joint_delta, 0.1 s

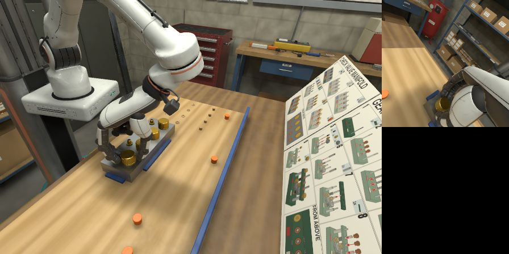R joints 30 38 77 -62 115 104, 487 -364 80, 0 1 -100, -98 -21 0, 39, tips 21 36 177, 34 97 178, 9 97 178, -14 58 91, -31 57 82. Torso joints 514. Base. Camera 694 -722 454, -10 81 -58, 99 16 6

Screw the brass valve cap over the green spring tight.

R469410642488296440501t500499500i500500500m500500500r500499502l500499502 B500500500
